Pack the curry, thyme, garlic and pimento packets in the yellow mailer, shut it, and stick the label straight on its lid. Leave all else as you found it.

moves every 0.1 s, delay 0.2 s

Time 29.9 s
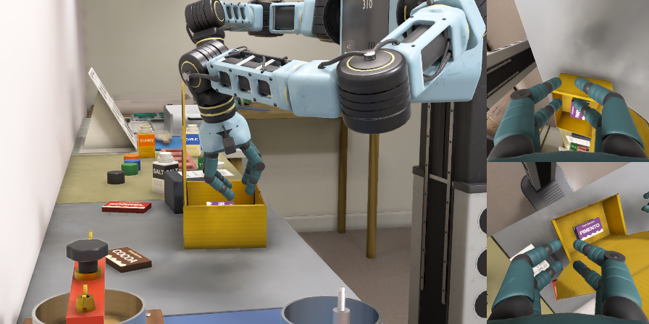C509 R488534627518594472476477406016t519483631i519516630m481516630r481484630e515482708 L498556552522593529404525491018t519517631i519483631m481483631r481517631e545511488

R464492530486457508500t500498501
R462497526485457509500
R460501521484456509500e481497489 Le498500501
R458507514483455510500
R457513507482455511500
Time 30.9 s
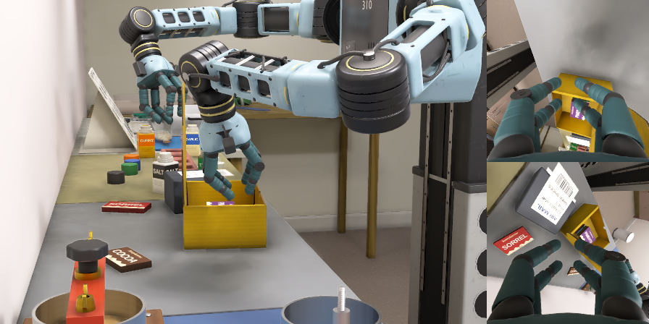C509 R456537640536586463581452467018t519483632i519517631m481516631r481483631e502484699 L498556552521593529404525491018t519517631i519483631m481483631r481517631e545511487

R473524484487473510500
R484515489492483507500
R492508494
R498503497
hold
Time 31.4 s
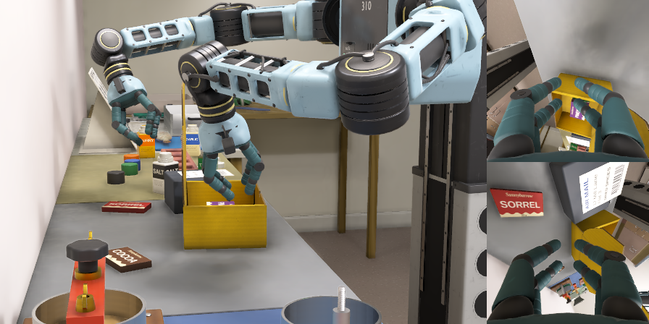C509 R445546634539584462591460506018t519483632i519517631m481516631r481483631e493487687 L498556552522593529404525491018t519517631i519483631m481483631r481517631e545511487

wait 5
R501498499
hold
hold
R501497500e499499498 L501497499e500498501
R502491500e499492498 L501491499e500491501
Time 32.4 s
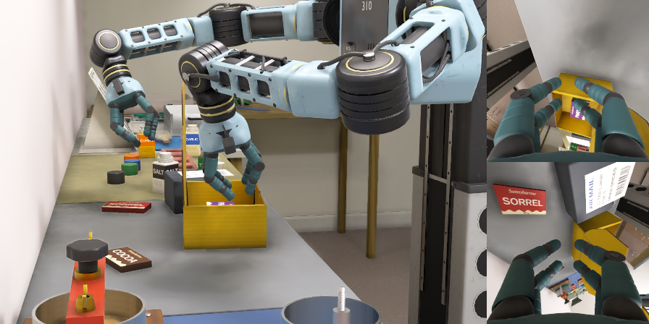C509 R445546634539584462592460506018t519483632i519517631m481516631r481483631e492487686 L498556552522593529404525491018t519517631i519483631m481483631r481517631e545511487

R502483500e499484498 L501482500e500483501
R502477500e499478498 L501477500e499477501
R502477500e499478498 L502477500e499477501
R501483500e498484497 L502484500
R501491499
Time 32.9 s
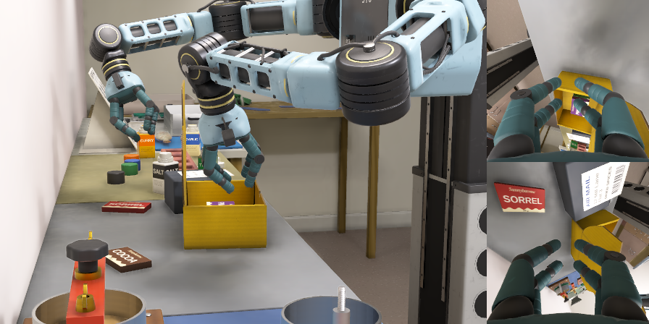C509 R445542634539584462592460506018t519483632i519517631m481516631r481483631e493483686 L498552552522593529404525491018t519517631i519483631m481483631r481517631e545507488

L501497499
hold
hold
hold
hold
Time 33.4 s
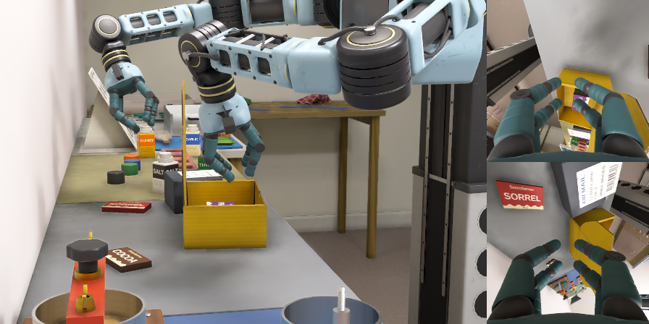C509 R445538634539584462592460506018t519483632i519517631m481516631r481483631e492479686 L498548552522593529404525491018t519517631i519483631m481483631r481517631e545503488

B498501492
B494503475
B489505456
B486507443
B485508440
B487507445
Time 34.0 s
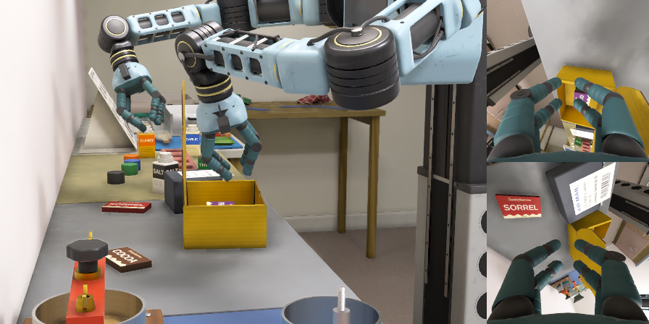C509 R451538645536584459592460499018t519483632i519517631m481516631r481483631e506479695 L497548559524593527403525499018t519517631i519483631m481483631r481517631e538503491

B490505459
R499500498 B495503478
hold
hold
hold
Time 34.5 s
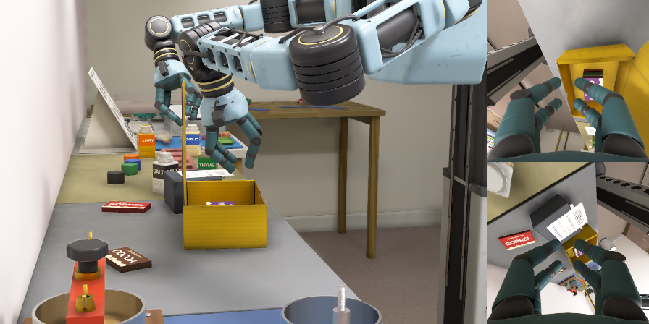C509 R465538663529584454591461486018t519483632i519517631m481516631r481483631e523479702 L499548571527593523404525513018t519517631i519483631m481483631r481517631e530503497

hold
hold
R503497491500498500500 L500491492501498499500
R504495481500495500500 L496483482502496497500
R506493465500490500500 L491470468503492495500
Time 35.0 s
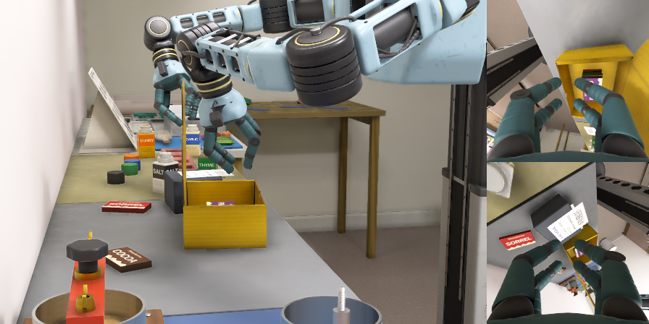C509 R465538662529584454591461486018t519483632i519517631m481516631r481483631e523479702 L498548570527593523404525513018t519517631i519483631m481483631r481517631e530503497

R509491453500487500500 L487462457504490493500
R511489449500485500500 L478460451505488492500
R511487451500486501500e483494481 L469465451506488492500
R509492461500489501500 L458477458507488493500
R506499472 L451489467507489494500
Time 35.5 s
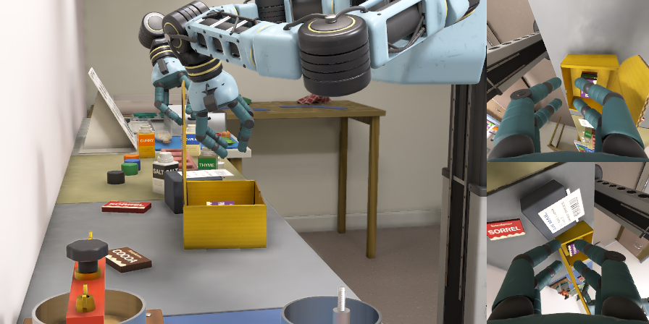C509 R467535648536584459592460499018t519483632i519517631m481516631r481483631e518479697 L493536557531590531405532503018t519517631i519483631m481483631r481517631e533497490

R504503484 L456501480506491496500
L466509491504494497500
R502501497499499500500 L481510498502496499500
L492507501501498500500
hold
